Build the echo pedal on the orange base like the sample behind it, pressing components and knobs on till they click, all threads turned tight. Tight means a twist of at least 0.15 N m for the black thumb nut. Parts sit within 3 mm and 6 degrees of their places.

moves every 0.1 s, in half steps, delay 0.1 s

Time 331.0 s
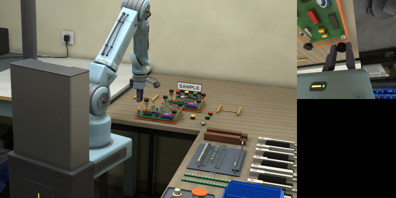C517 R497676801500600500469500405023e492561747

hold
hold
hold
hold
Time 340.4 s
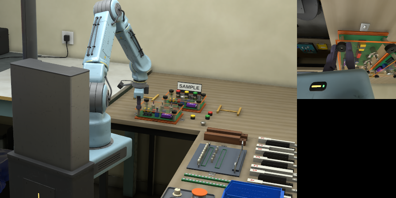C517 R498683807500600501513499599022e462570767

hold
hold
hold
hold
R500498500500502500510
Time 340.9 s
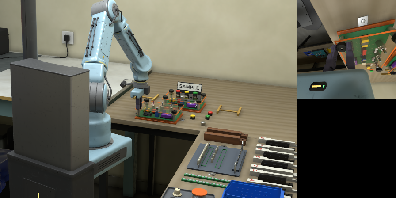C517 R498683807500600501529499596022e460570768

hold
hold
hold
R500502500
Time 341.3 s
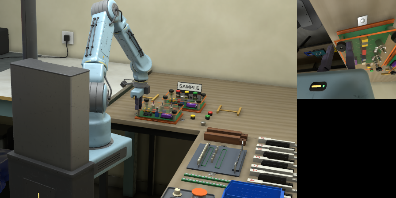C517 R498683807500600501530499595032e460570768

R500502503
R500488503e489500499
R500464503e483484486
R517454501
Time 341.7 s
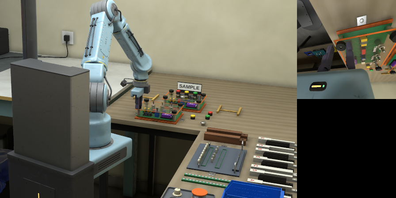C517 R498681807500600501530499595032e459571768

R552466502
R579486506
R590504506
R594514508
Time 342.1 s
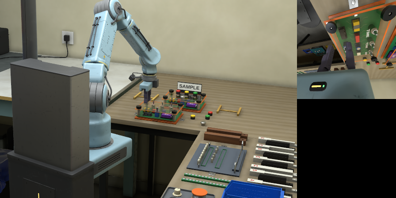C517 R510675808500600501530499595032e464569766

R597516508
R597516508
R597516508
R597516508
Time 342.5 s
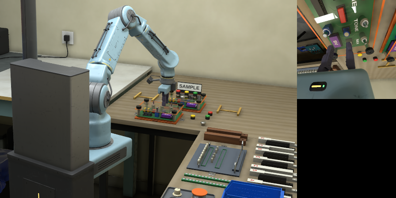C517 R532679809500600501530499595032e478577770

R597514508
R597514508
R596514510
R579520508
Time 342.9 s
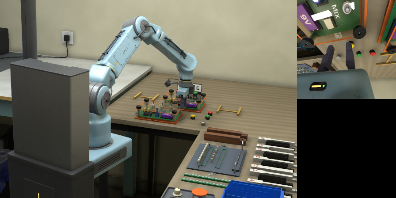C517 R553682811500600501530499595032e493587771

R549528505
R521526503
R507512502
hold
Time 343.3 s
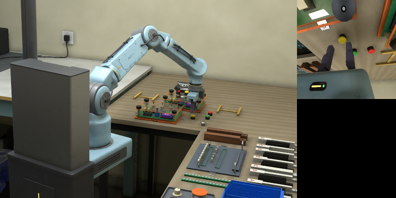C517 R562687812500600501530499595032e502596772

hold
hold
hold
R498516501
R497530503500498500500
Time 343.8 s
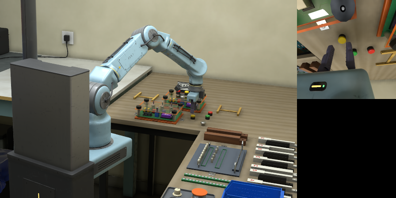C517 R563687812500600501530499595032e502597772

R498536501
R500532500
R499522498
R500510497
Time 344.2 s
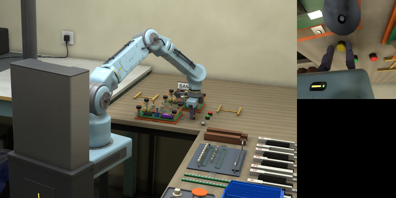C517 R562695812500600501529499596032e504601773

hold
hold
hold
R500500500500500500468
hold
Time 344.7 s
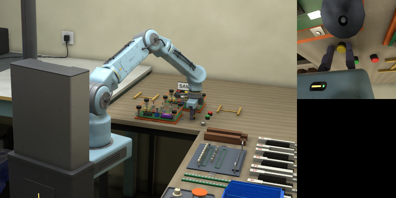C517 R562695812500600501529499596032e504601773

hold
hold
hold
hold
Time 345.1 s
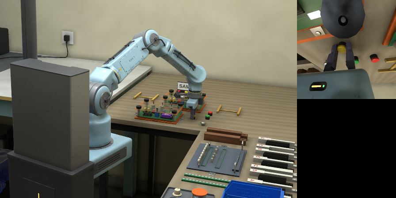C517 R562695812500600501529499596021e504601773

R500484500
R500460500
R493436501
R483424504
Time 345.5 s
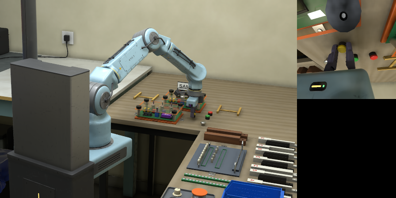C517 R562691812500600501529499596020e503599773

R461432513
R435454522
R417476530
R408488535
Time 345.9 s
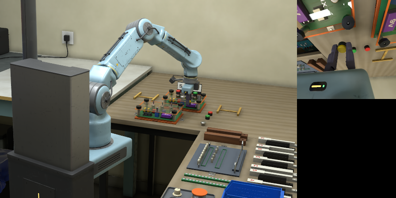C517 R554677814500600501529499596020e495588771

R405492534
R404494536500502500500
R421502528
R449518518
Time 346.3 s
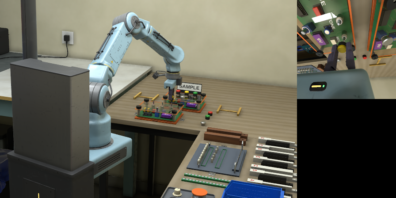C517 R533675822500600501530499595020e481583774

R475520508
R490512504
hold
hold
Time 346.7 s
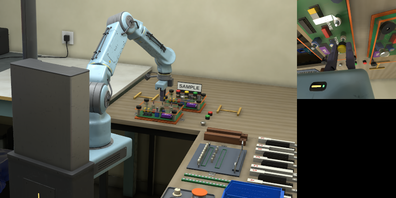C517 R526678825500600501530499595020e476584776

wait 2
R500504500500498500500
R498508501
R498510501
R498510501
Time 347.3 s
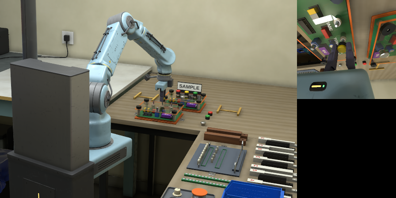C517 R526679825500600501529499596020e476584776

R500508500
R500504500
R500502500
hold
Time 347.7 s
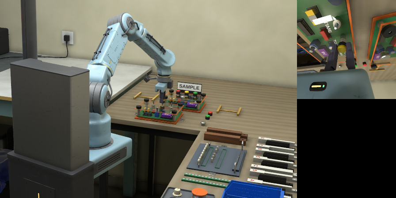C517 R526681825500600501529499596020e477585776

hold
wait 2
R500508500e492508507
R500516500e495512510
R500520500e501512507
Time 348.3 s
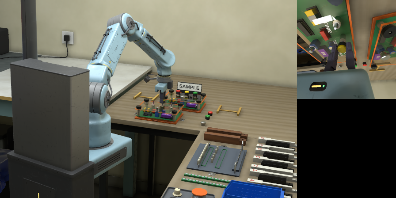C517 R526682825500600501529499596020e476586777

R500522500e502512506
R500530500e504516507
R500536500e504516507
Re504516507
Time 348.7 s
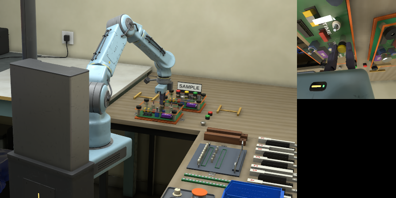C517 R526683825500600501529499596020e476587778

hold
R497522500
R497510500
R499506498
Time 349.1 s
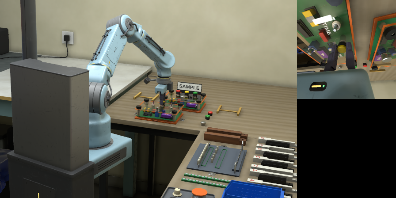C517 R526683825501600501529499596020e476587778

hold
hold
R500502500
R500498500
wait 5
R499498498500500500510
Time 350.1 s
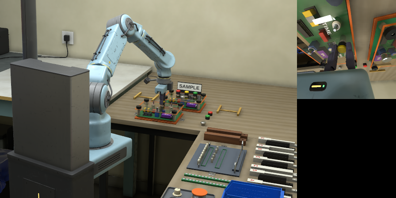C517 R526683825500600501529499596020e476587777

hold
R499498498
hold
R500500500
R500500503
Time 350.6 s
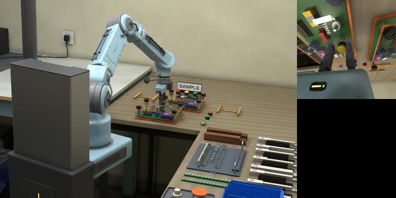C517 R526683825500600501529499596030e476587777

R501488504
R501462502
R519452494
R550466488
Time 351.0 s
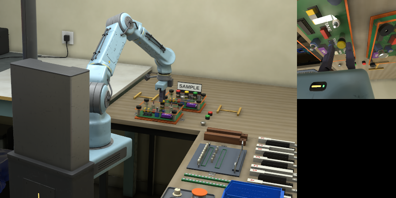C517 R526677826500600501529499596030e475585777

R579492484
R589510481
R594518480
R598520479
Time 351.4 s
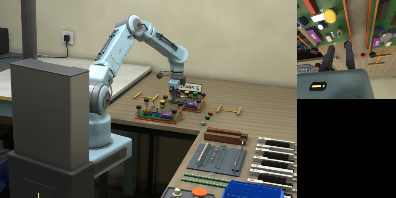C517 R543676822500600501529499596030e485587775

R599520477
R599520477
R598522479
R595522478
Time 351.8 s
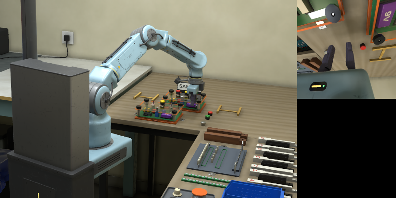C517 R565680817500600501529499596030e501596773

R579524482
R553530488
R524528495
R507514499
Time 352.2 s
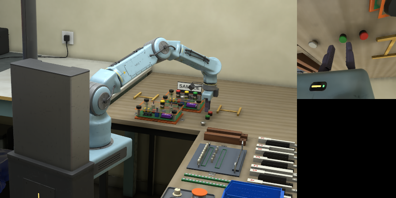C517 R580686813500600501529499596030e515608769

hold
R500498500500502500500
hold
R500500500
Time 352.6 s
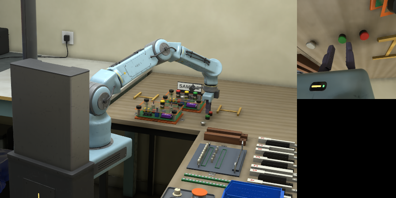C517 R580687813500600501530499595030e516610769

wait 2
R498516501
R497530503500498500500
R498538504
R500532503
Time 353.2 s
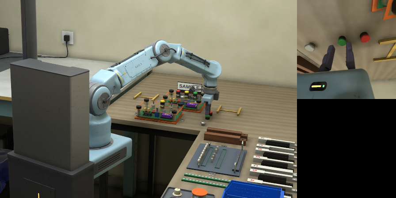C517 R580690813500600501530499596030e516612769

R499520498
R499510496
hold
hold
